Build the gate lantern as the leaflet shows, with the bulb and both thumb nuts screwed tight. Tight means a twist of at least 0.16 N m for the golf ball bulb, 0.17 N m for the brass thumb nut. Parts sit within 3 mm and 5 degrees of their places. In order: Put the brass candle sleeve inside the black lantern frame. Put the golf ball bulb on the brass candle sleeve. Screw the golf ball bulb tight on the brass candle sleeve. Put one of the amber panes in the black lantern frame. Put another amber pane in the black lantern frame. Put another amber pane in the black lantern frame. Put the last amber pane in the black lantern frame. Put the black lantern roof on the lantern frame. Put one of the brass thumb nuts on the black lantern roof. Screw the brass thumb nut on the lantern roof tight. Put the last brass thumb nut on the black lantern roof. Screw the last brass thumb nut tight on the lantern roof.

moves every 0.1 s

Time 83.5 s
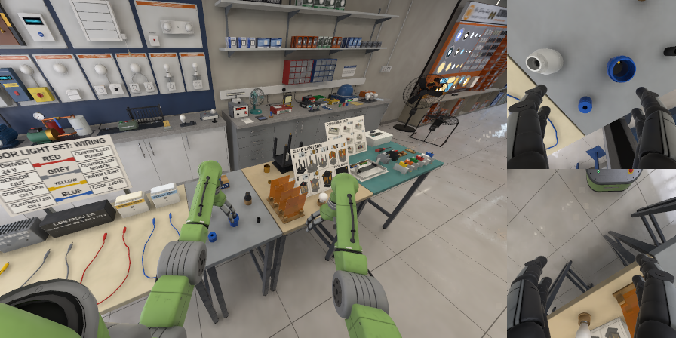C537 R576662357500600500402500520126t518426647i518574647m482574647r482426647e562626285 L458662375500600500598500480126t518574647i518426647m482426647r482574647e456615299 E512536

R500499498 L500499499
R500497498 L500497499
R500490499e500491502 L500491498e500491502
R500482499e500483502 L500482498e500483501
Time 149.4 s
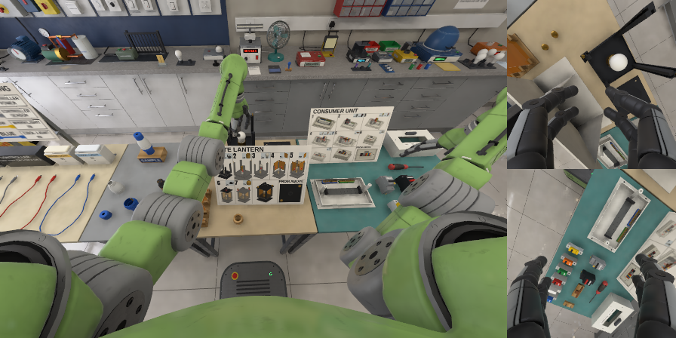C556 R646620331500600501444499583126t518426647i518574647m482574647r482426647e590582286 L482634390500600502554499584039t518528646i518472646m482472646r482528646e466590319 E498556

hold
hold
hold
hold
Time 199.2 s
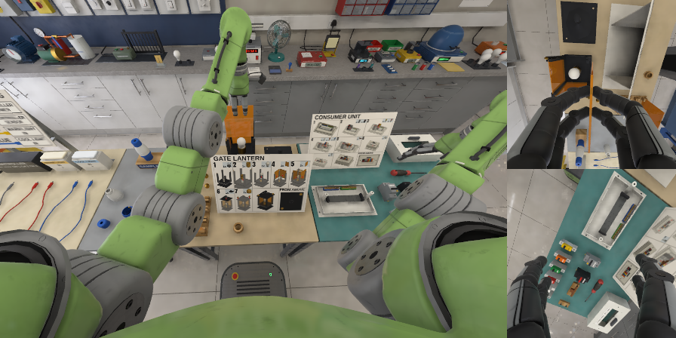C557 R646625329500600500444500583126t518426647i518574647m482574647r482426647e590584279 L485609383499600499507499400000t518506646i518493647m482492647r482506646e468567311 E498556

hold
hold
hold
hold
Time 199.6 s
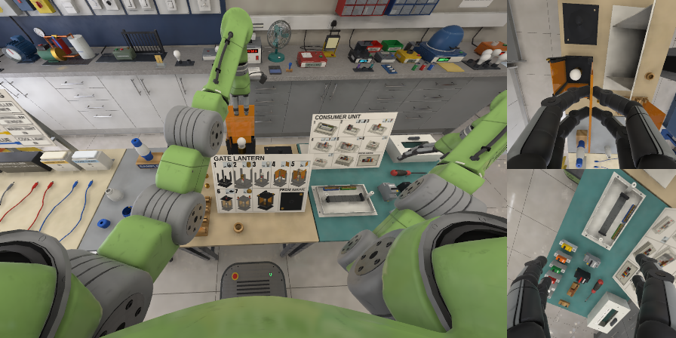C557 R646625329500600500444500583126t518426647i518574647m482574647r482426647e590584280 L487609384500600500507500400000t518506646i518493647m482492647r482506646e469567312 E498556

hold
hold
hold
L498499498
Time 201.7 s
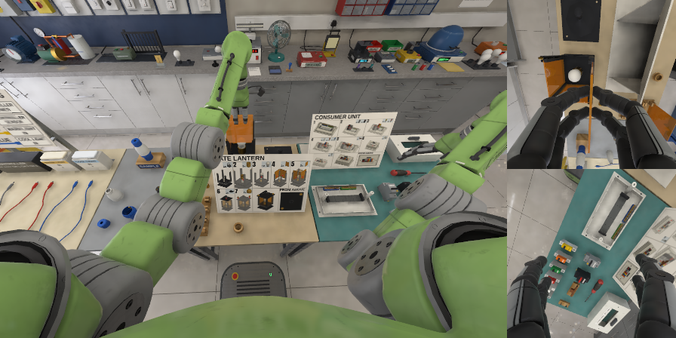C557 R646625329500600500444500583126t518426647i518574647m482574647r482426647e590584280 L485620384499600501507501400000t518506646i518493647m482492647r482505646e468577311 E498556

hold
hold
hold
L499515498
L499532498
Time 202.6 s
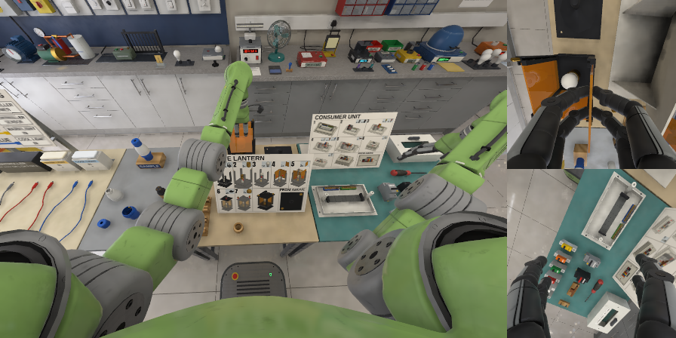C557 R646625329500600500444500583126t518426647i518574647m482574647r482426647e590584279 L485641385499600501507501400000t518506646i518493647m482492647r482506646e467591309 E498556

L499539498
L499532498
L499522498
L499515498
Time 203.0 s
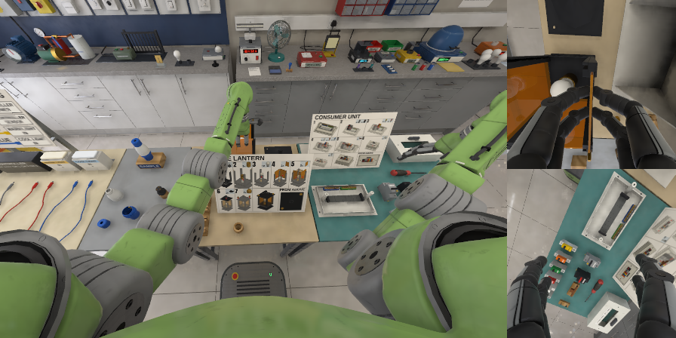C557 R646625329500600500444500583126t518426647i518574647m482574647r482426647e590584280 L485655384498600501507501400000t518506646i518493646m482492647r482506646e467598309 E498556

L499506498
L499501498
hold
hold
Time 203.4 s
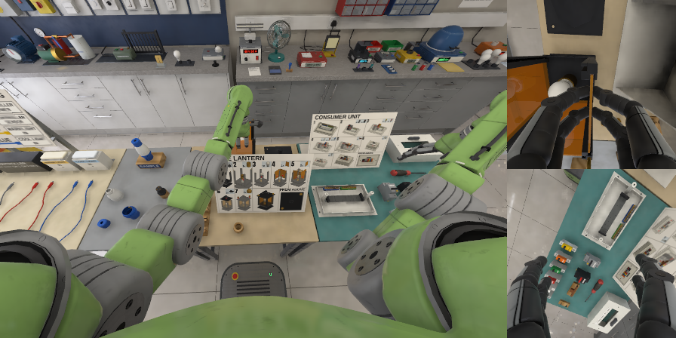C557 R646625329500600500444500583126t518426647i518574647m482574647r482426647e590584280 L485657385499600501507502400000t518506646i518493646m482492646r482506646e467599308 E498556

Lt500489495i500517492m500517492r500484492
Lt500496499i500506498m500506498r500494498
Lt500501500i500499500m500499500r500501500
Lt500501500i500499500m500499500r500501500
Lt500502499i500498499m500498499r500501499
Lt500502500i500498500m500498500r500502500
Lt500506500i500494500m500494500r500507500
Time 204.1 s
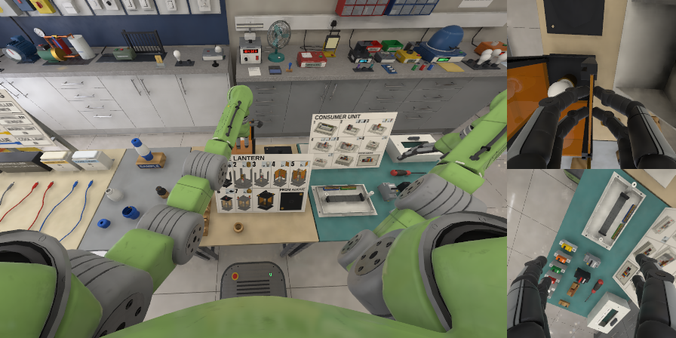C557 R646625329500600500444500583126t518426647i518574647m482574647r482426647e590584280 L485657385499600501507501400002t518508646i518490647m482490647r482508646e467599308 E498556

Lt500509501i500491500m500492500r500511500
Li500493500r500509500
hold
hold
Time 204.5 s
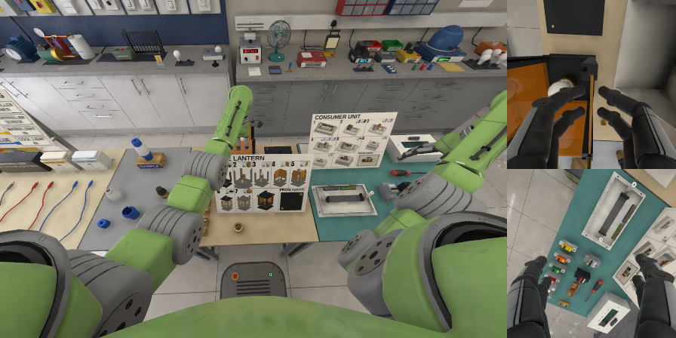C557 R646625329500600500444500583126t518426647i518574647m482574647r482426647e590584280 L485657384499600501507501400019t518517647i518482647m482482647r482518646e467599308 E498556

hold
L498497499
L498486499
L498473498
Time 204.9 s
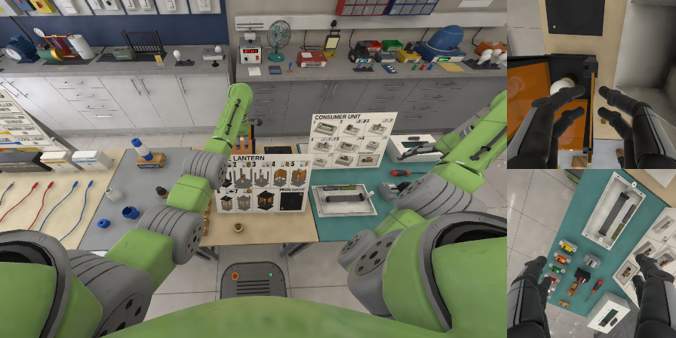C557 R646625329500600500444500583126t518426647i518574647m482574647r482426647e590584280 L485654385499600502507502400020t518518647i518482647m482482647r482518646e467598308 E498556

L497466496500502500500
L493465494499504500500
L483464489499508500500
Re501499502 L472464485499511499500e487498495
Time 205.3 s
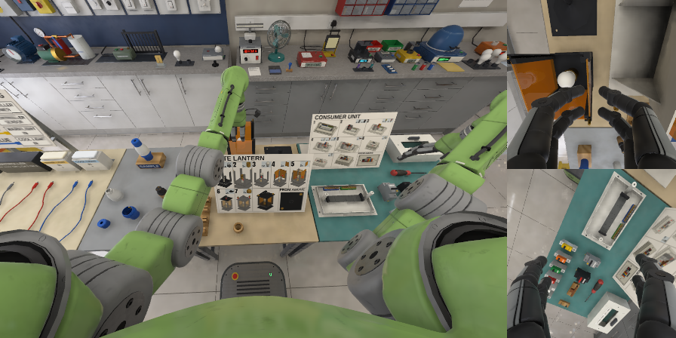C557 R646625329500600500444500583126t518426647i518574647m482574647r482426647e590584280 L480639382499600502499502400020t518518647i518482647m482482647r482518646e465593307 E498556

L467464482499513499500e484493492
L467465482498514500500e484479490
L473469484498511500500e488475491
L480479488498507500500
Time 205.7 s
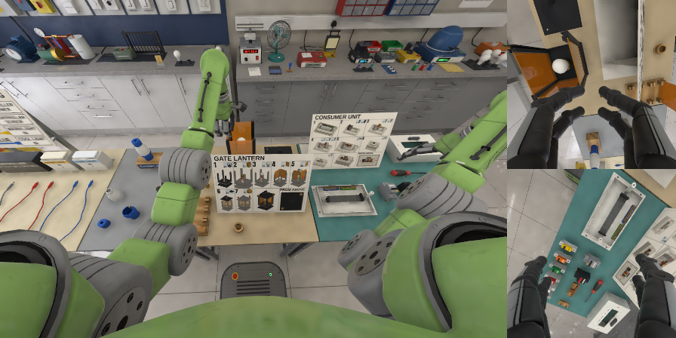C557 R646625329500600500444500583126t518426647i518574647m482574647r482426647e590584280 L469626376500600501482501402020t518518647i518482647m482482647r482518646e460588302 E498556

L489488493
hold
hold
hold
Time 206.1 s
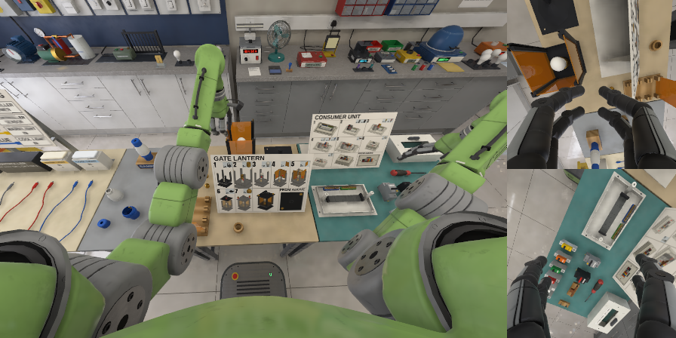C557 R646625329500600500444500583126t518426647i518574647m482574647r482426647e590584280 L468624375500600500481500402020t518518647i518482647m482482647r482518646e458586301 E498556

hold
B492500500
B478500500
B462500501
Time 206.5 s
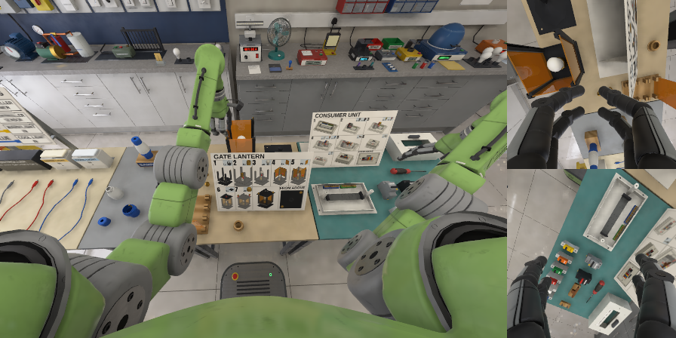C557 R646625327500600499444501583126t518426647i518574647m482574647r482426647e590584277 L468625373500600499481499402020t518518647i518482647m482482647r482518646e458585299 E498556

B450500501
B442499501
B440499501
B443500501
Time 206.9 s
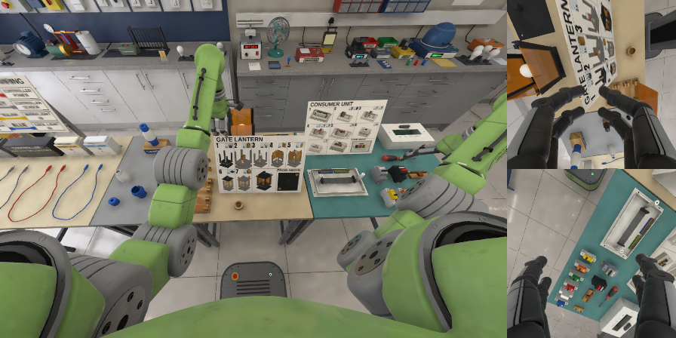C557 R646624329500600501444499583126t518426647i518574647m482574647r482426647e590584284 L468623375500600500481500402020t518518647i518482647m482482647r482518646e458586306 E498556

B451500501
B463500501
B479500501
hold
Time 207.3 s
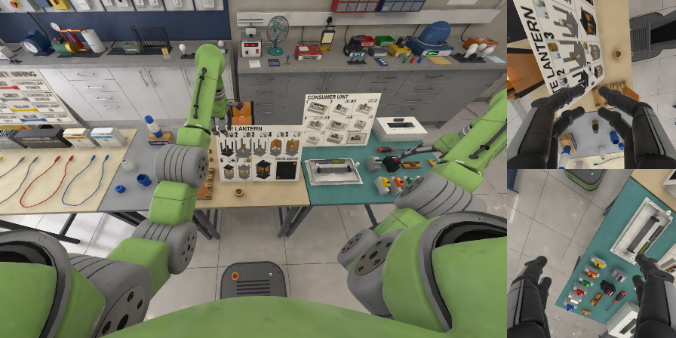C557 R646624330500600501444499583126t518426647i518574647m482574647r482426647e590584283 L467624376500600500481500402020t518518647i518482647m482482647r482518646e458586305 E498556

hold
hold
hold
hold
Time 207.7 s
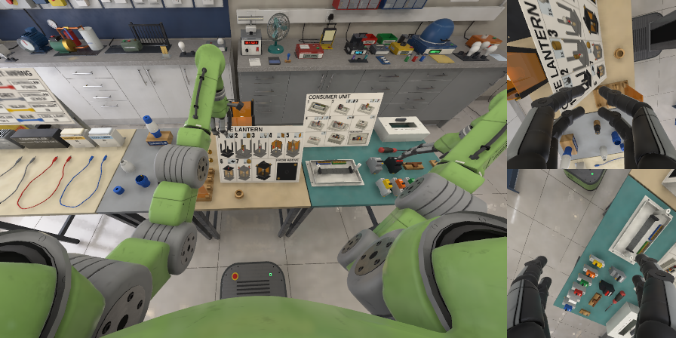C557 R646625329500600500444500583126t518426647i518574647m482574647r482426647e590584278 L468625375500600499481499402020t518518647i518482647m482482647r482518646e458585300 E498556

hold
hold
hold
hold
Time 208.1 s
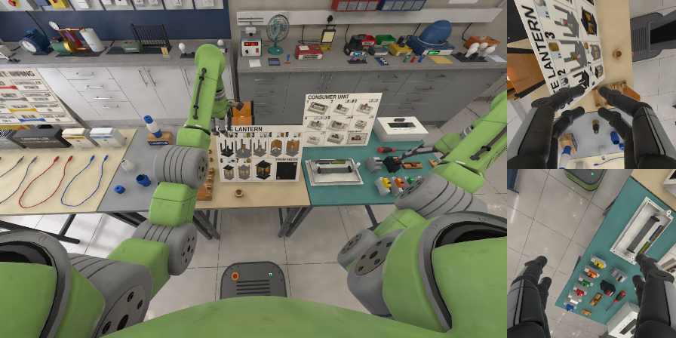C557 R646625329500600500444500583126t518426647i518574647m482574647r482426647e590584281 L468624375500600500481500402020t518518647i518482647m482482647r482518646e458586303 E498556

hold
L489506489500499500500
L479513475501497500500
L470521464501495500500e485521467
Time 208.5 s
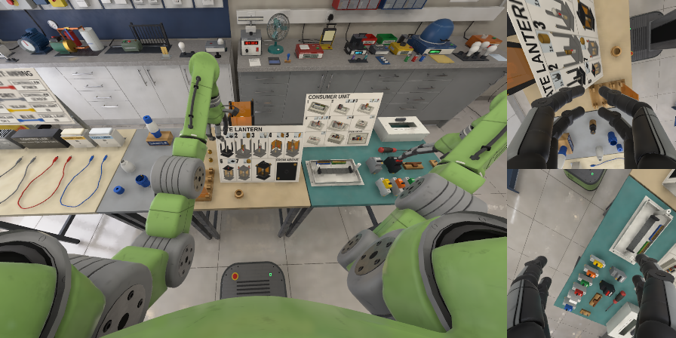C557 R646625329500600500444500583126t518426647i518574647m482574647r482426647e590584279 L462628368500600501483501401020t518518647i518482647m482482647r482518646e456589296 E498556

L465525460500494500500e484521463
R498498497 L463529460500493500500
L464530462500493500500
L464530463500492500500
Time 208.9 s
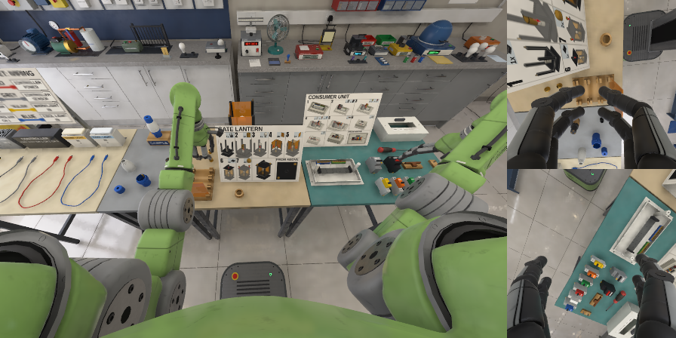C557 R646624329500600500444500583126t518426647i518574647m482574647r482426647e591584280 L449640354500600502493502400020t518518647i518482647m482482647r482518646e450599281 E498556

L464530462500492500500
L464530461500493500500
L465528462500494500500
L472526469499495500500
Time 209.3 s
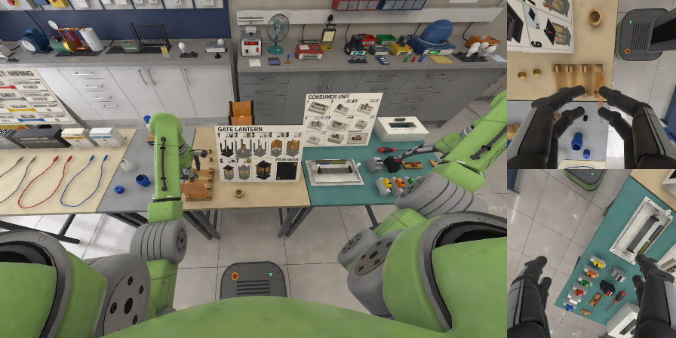C557 R646625329500600500444500583126t518426647i518574647m482574647r482426647e590584280 L435651338500600503503503400020t518518647i518482647m482482647r482518646e446609264 E498556

L481523478499496500500
L490514489
hold
hold
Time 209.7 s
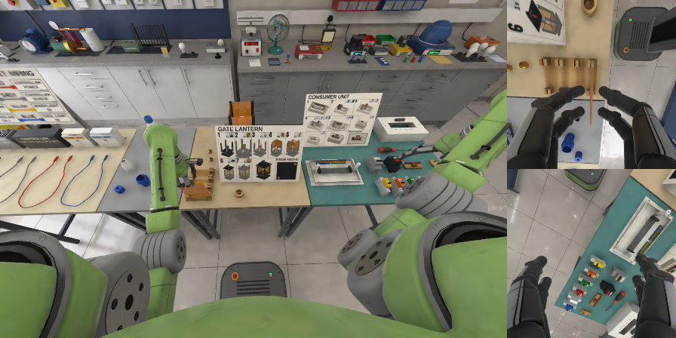C557 R646625329500600500444500583126t518426647i518574647m482574647r482426647e591584280 L431656335500600503505503400020t518518647i518482647m482482647r482518646e446613260 E498556

hold
hold
hold
L499500497
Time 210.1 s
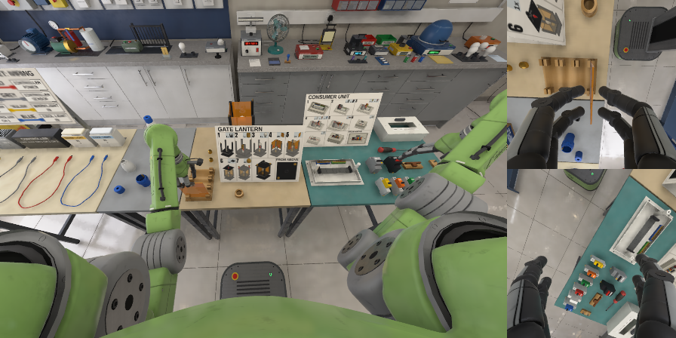C557 R646625329500600500444500583126t518426647i518574647m482574647r482426647e590584280 L431656335500600502505502400020t518518647i518482647m482482647r482518646e446613260 E498556

hold
hold
hold
R499497499 L500510499
L499520499
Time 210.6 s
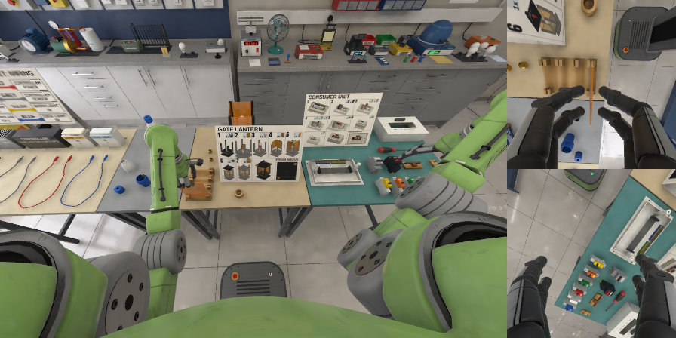C557 R646624329500600500444500583126t518426647i518574647m482574647r482426647e590584280 L432658334500600502505502400020t518518647i518482647m482482647r482518646e446614259 E498556

L499523498500501500500
L499521499
L499519499500500500500
L499517499
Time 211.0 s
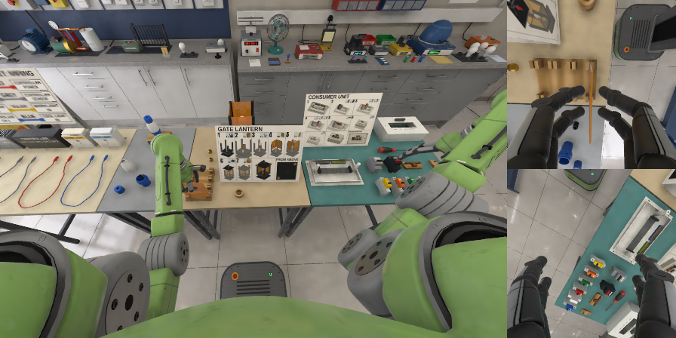C557 R646624329500600500444500583126t518426647i518574647m482574647r482426647e591584280 L432667334500600502504502400020t518518647i518482647m482482647r482518646e446618259 E498556

L499510499
Re500499501 L499504499e500507501
hold
hold
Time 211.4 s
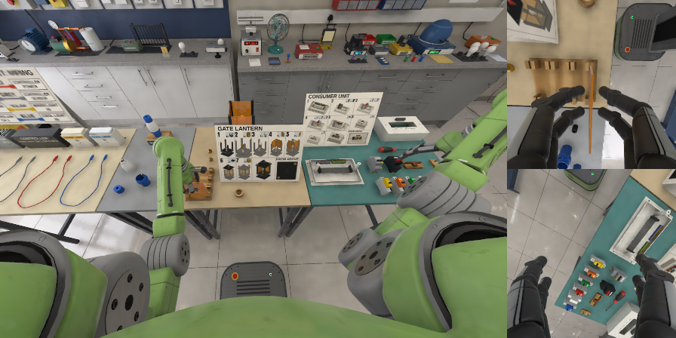C557 R646623329500600500444500583126t518426647i518574647m482574647r482426647e590582280 L432669335500600502505502400020t518518647i518482647m482482647r482518646e446620259 E498556

L499499499t500497500i500503500m500503500r500498500
L499500500t500495500i500505500m500505500r500496500
Lt500495500i500505500
Lt500495500i500505500m500505500r500496500
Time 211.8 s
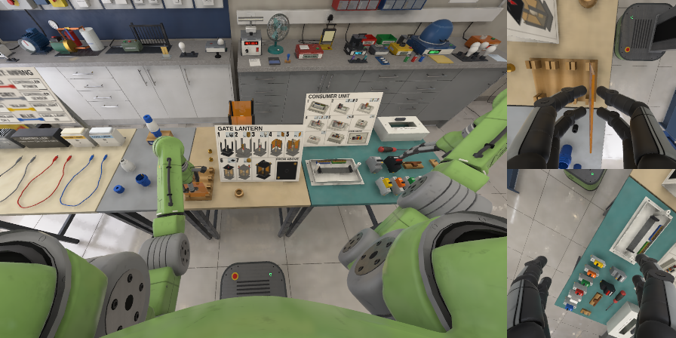C557 R646623329500600500444500583126t518426647i518574647m482574647r482426647e590582280 L432669335500600502505502400012t518513647i518486647m482485647r482516646e446620259 E498556

Lt500495500i500505500m500505500r500496500
Lt500495500i500505500m500505500r500496500
Lt500495500i500506500m500505500r500496500
Lt500495500i500506500m500505500r500496500
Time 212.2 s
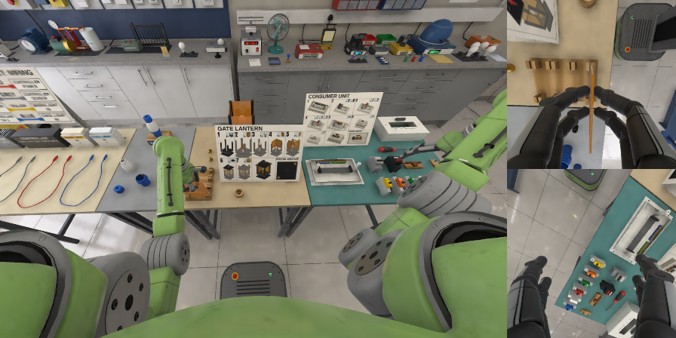C557 R646623329500600500444500583126t518426647i518574647m482574647r482426647e590582280 L432669335500600502505502400001t518508647i518491647m482490647r482511646e446620259 E498556

Lt500500499i500501500m500505500r500496501
Lt500500499m500500499r500495500
Li500500499m500500499r500495500
L499500499t500492497i500511495m500510495r500493496
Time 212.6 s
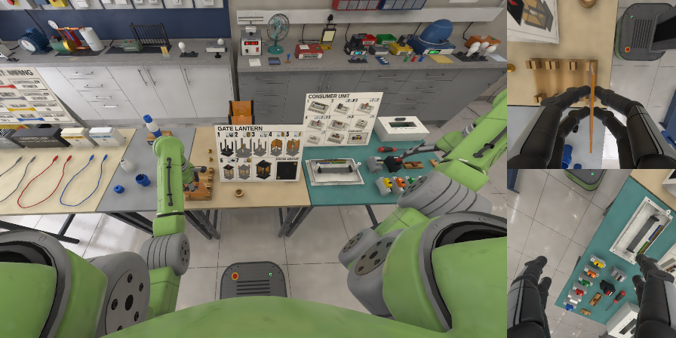C557 R646623329500600500444500583126t518426647i518574647m482574647r482426647e590582280 L432669335500600502505502400002t518508647i518491647m482491647r482507647e446620259 E498556

Lt500486495i500520491m500519492r500485492
Lt500482492i500526486m500526487r500478487
Li500524487m500524488
L499499499t500483491
L499493499r500479488
L499483499
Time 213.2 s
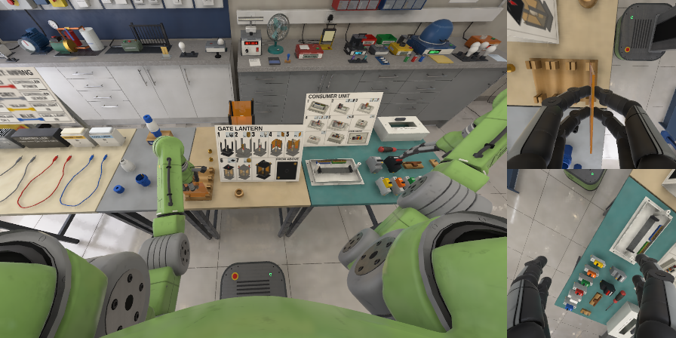C557 R646623329500600500444500583126t518426647i518574647m482574647r482426647e590582280 L432669335500600502504502400000t518506647i518493647m482493647r482507646e446619259 E498556

L499475499500501500500
L499471499500503500500
L499472499499508500500
L499475501498514500500
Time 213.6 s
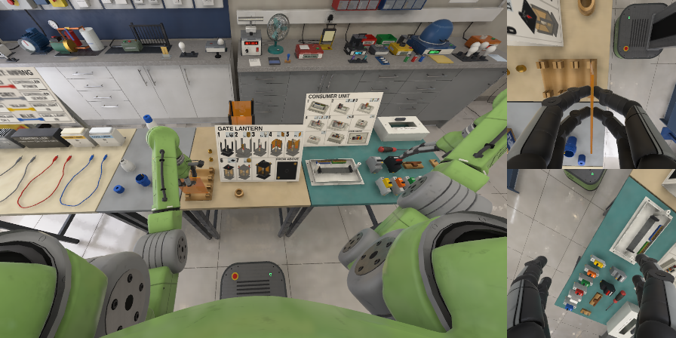C557 R646623329500600500444500583126t518426647i518574647m482574647r482426647e590582280 L432658335500600502499502400000t518506647i518493647m482494647r482507646e446614260 E498556

L499482501498514500500
hold
hold
hold
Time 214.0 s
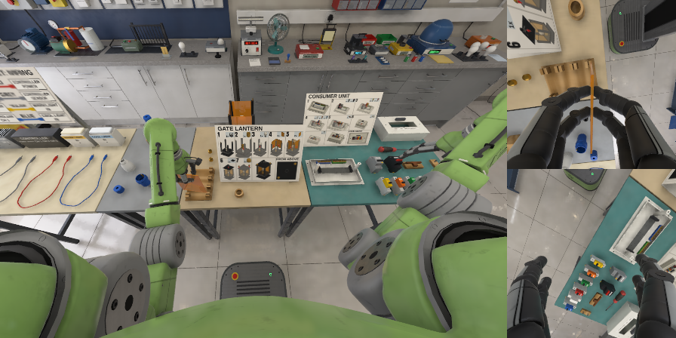C557 R646623329500600500444500583126t518426647i518574647m482574647r482426647e590582280 L432653335500600500487500401000t518506647i518493647m482494647r482507646e445611262 E498556

hold
B502500500
L499499499 B508501500
B517502499
